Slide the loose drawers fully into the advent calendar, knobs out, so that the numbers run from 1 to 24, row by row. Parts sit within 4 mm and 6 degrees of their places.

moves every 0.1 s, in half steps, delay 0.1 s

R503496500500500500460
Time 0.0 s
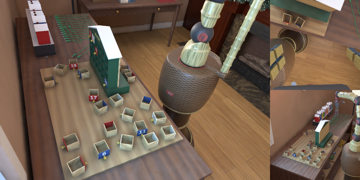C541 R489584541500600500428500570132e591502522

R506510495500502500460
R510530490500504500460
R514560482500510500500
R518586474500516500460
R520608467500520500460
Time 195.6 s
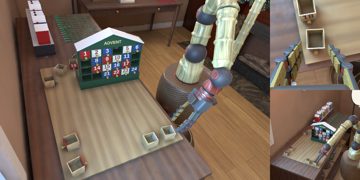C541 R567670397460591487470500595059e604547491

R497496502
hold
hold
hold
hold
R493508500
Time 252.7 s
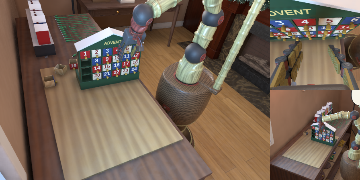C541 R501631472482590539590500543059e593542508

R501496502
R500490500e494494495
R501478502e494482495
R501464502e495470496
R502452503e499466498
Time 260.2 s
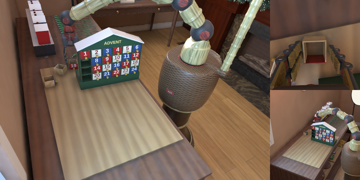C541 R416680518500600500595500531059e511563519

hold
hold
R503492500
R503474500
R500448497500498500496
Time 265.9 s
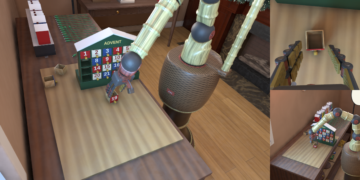C541 R491670443477591535584500555059e560535472

R500506510
R495520516500498500500
R495538519
R495548514
R499546508
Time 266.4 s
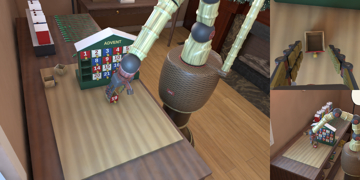C541 R490674444477591535583500555059e559537472

R500536503500500500486
R501518502
R501506502
hold
R501498504
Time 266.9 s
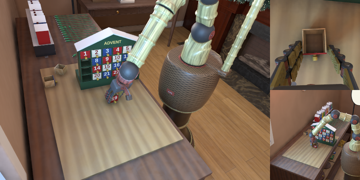C541 R489682445477591535583500555057e556542470

hold
R500494503
R498476501
R490456500501500502494
R455446494506498505500
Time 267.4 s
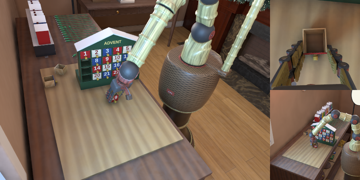C541 R489681445477591536583499555049e556541470

R418450492512498509500
R387464494516500511500
R378478503517500512500
R402488527513498510500
R434490546508498507500
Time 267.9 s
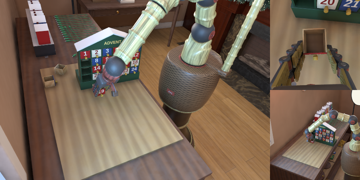C541 R469671444472585544583499555049e549545467

R468490547
R488492530
R497498512
R500500503
hold
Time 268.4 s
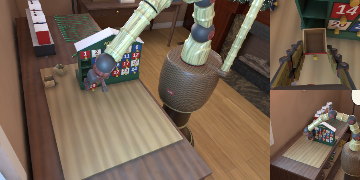C541 R459670452469583547583500556049e545547470

hold
hold
hold
R502496503
R502496503
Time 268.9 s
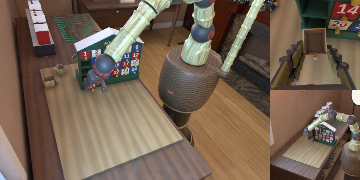C541 R459670452469583547583499556049e545547470

hold
R502496503
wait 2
R501496504
R496496508
R495496509
R494496512498498501500
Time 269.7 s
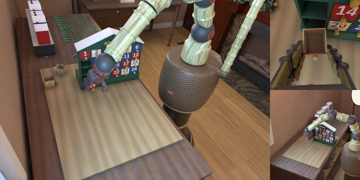C541 R459670452469583547583499556049e545546471

R494496512
R495496514
R497498512
R500500510
R505502509
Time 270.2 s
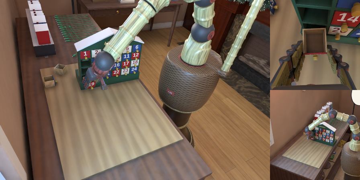C541 R457670455468583546582500557049e544546472

R502500509499504498500
R497496510495506496500
R496494511494508495500
R494494512492508496500
R494494512493510498500
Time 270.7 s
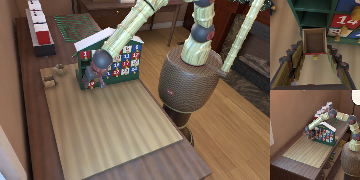C541 R456670456471585545584500555049e543546474

R494494512493510498500
R496494511495508496500
R496494511495506496500
R494494512495506496500
R496492511493508498500
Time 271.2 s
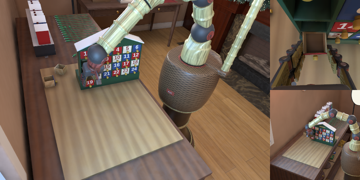C541 R454669459476588542587500549049e541545476

R495492509493508498500
R495492509493506498500
R495494509496506498500
R496494505497504500500
hold
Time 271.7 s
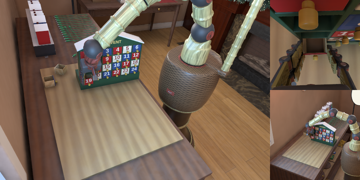C541 R452668461481590538590500544049e539545479

R500496503
hold
R501496502500500500500
hold
hold
hold
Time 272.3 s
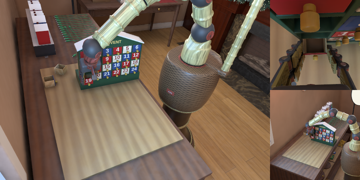C541 R452668461482591538590500543049e539545479

hold
hold
hold
hold
R501496502500500500510
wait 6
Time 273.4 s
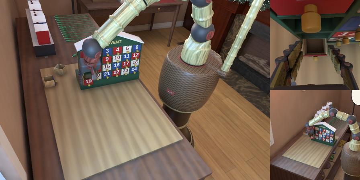C541 R452668461482591538590500543059e539545479

R508498491
R516498475
R522498460
R525496453
R526498468
R524498489
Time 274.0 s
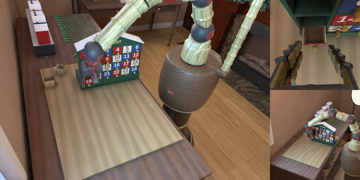C541 R455668454482591538590500543059e540545475

R523496513
R518496527
R507494535
R494496542
R485496539
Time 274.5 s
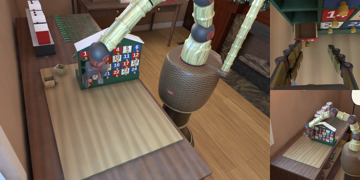C541 R460668456482591538590500543059e543543477

R486498534
R491498524
R496496518
R500496510
R500496507
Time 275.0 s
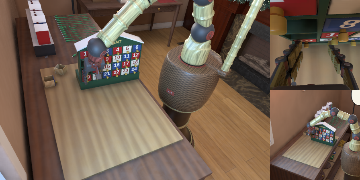C541 R457668463482591538590500543059e541542480

R499496506501502502500
hold
hold
R509496485
R518490464501500502500
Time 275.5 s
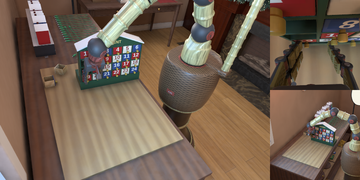C541 R457668463482591538590500543059e541542481

R517458444500492500500
R511422439499484498500
R497388447497478500500
R488376464497474500500
R479370476496470498500
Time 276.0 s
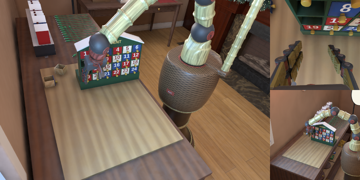C541 R459655451478591536586500551059e547537478

R476370478498468497500
R471370485498468497500
R465374494498466497500
R455382517496462495500
R443396541496460495500
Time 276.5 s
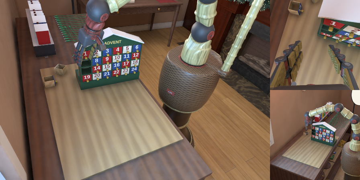C541 R452623446471592526568500574059e554525484

R432422570498460497500
R426446587498460497500
R425470600498460497500
R428486603499458496500
R428502603499458496500
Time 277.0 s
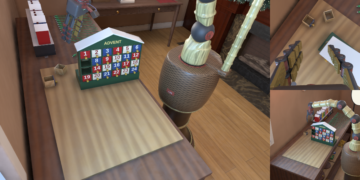C541 R435605463468594512538501593059e552520496

R426514597500458497500
R425540583500460497500
R426562564500460497500
R434590533500460497500
R446606501500460497500
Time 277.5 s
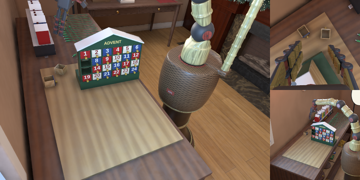C541 R415613486470595500502501600059e537527506

R461614475502462499500
R470614460502464499500
R475616454502468499500
R476616453500470500500
R475614454500472500500
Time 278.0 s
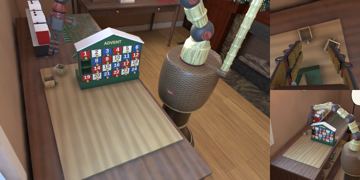C541 R403642482475596492471500596059e521546505

R478606459500476500500
R486586468500482500500
R493562478500490500500
R500528487
hold
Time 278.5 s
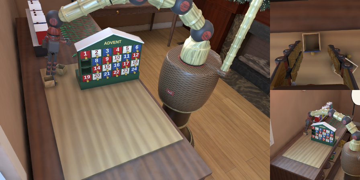C541 R397667473478597488454501589059e510564501

hold
hold
R504500499
hold
R500502497500498500500
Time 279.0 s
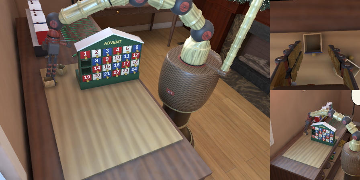C541 R397668473478597488454501589059e510565500

R495510491501498502500
R493526488
R493542485
R497548490498498501500
R502540496
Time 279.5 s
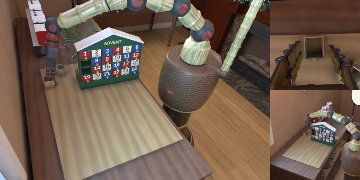C541 R395674470478597488453500588059e508570499

R504522502500500503487
R504508502
hold
R503498500
hold
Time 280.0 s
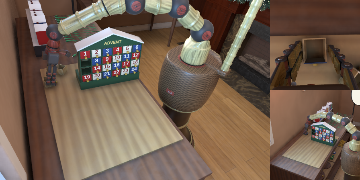C541 R395681470477597488452500588057e507574499

hold
R503486500
R503466500
R501436494500504500496
R499410483500512500500
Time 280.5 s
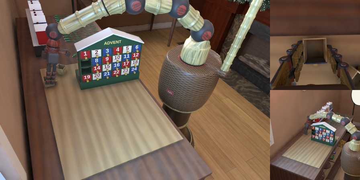C541 R395679470477597488452500588049e507573499

R492408456500522500500
R482428423502530499500
R500458404502534499500
R539482407502536499500
R583490431500538500500
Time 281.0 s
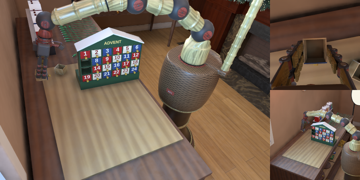C541 R392661456476597493471500596049e508571490

R612492459498540501500
R624498481498540501500
R627508491500540497500
R620520491502538496500
R614534491500534497500
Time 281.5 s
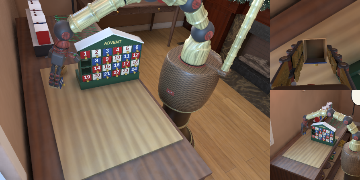C541 R418661446474596501505500600049e524551484

R591552493500528497500
R554568499500522497500
R518568501500514497500
R506554501
R500526500
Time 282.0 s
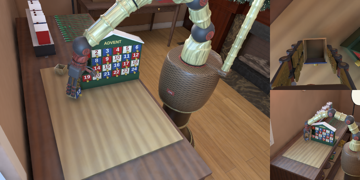C541 R437676444477597507528499596049e530550480

R504510502498500501500
R504504502498500501510
hold
hold
hold
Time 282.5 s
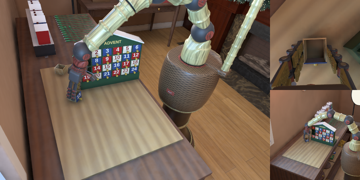C541 R437681444477597507528500596050e529553479

hold
hold
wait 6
R503496498
hold
hold
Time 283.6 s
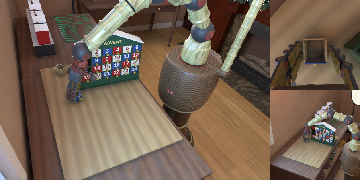C541 R436681444477597507528500596059e529553479

hold
R503474500
R507452500502500503500
R518428494504500515500
R534428492508500527500
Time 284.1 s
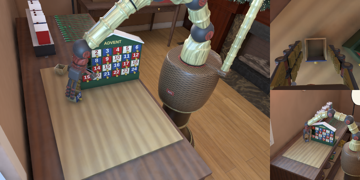C541 R437675444475597508528500596059e530550479

R540458490508500527500
R537496489507500520500
R521516494
Re505516494
R498498501498500501500
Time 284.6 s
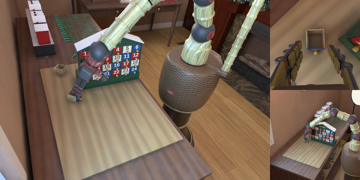C541 R444670441460591512528499596059e542543478

hold
hold
R504494502
hold
R498502504
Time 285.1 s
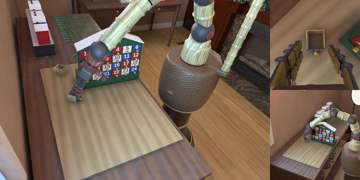C541 R444670442459591512528500596059e542543478

R490512507502500499500
R489528509
R490542507
R495548506
R498538504
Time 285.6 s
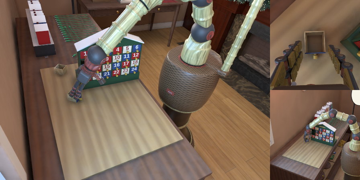C541 R442677443460591513528499596059e539547477

R501524502498500501486
R506510501
hold
R503496500500500500500
hold
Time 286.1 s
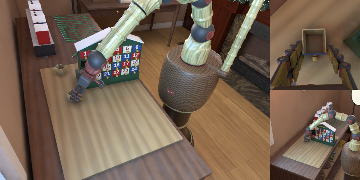C541 R442682443460591512528500596051e537551477

hold
R501488502
R503470500500502500494
R513446500501516504500
R531432501503534508500
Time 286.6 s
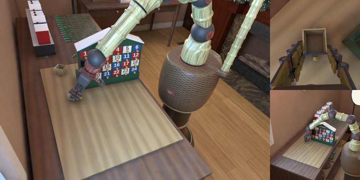C541 R441679443460591513529500596049e538550477

R550430502507550512500
R561434501510562513500
R568438506511566514500
R568438516511566511500
R551448534510552507500
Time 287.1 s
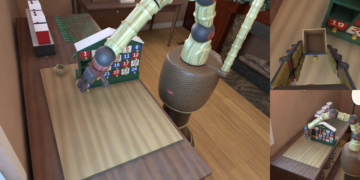C541 R455663444462585537570500571049e547544473

R519466548507532502500
R496486551504514502500
R488494537
R495498519
R499496506
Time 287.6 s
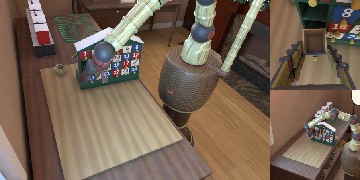C541 R458657453468582547583500556049e549542474

hold
hold
hold
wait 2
R501498504
hold
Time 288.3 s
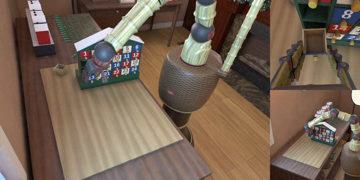C541 R458657453468582547583500556049e549542474

hold
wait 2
R499496506499500498500
R496496508
R499498511
R503502510
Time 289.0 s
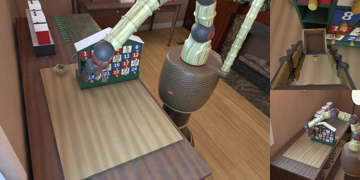C541 R457657454469583547583499556049e548541475

R503502510497502500500
R499496508496504498500
R496492508495508496500
R495492509494508495500
R493494510492508496500
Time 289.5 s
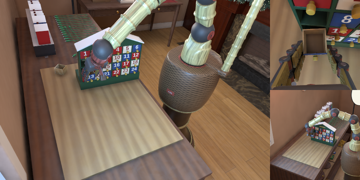C541 R456657456471584546584500554049e547541476

R493492510492508496500
R495492509493508498500
R495492509495508496500
R495494509495508496500
R495494509493506498500
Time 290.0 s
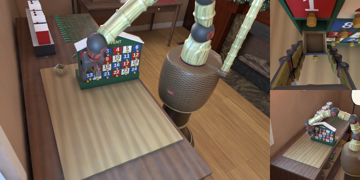C541 R454656458477588542588500548049e545541479

R495494509493506498500
R495492509493506498500
R495494509496506498500
R496494505497504500500
hold
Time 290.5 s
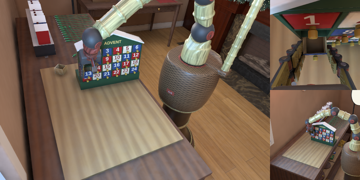C541 R452656460482590539590500543049e543541481

hold
R504496499
hold
hold
hold
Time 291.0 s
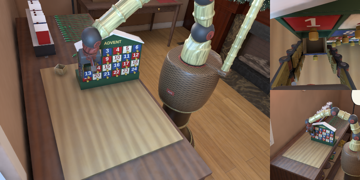C541 R452656460482591538591500542049e543540481

R504496499
hold
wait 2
R501498502500500500510
hold
hold
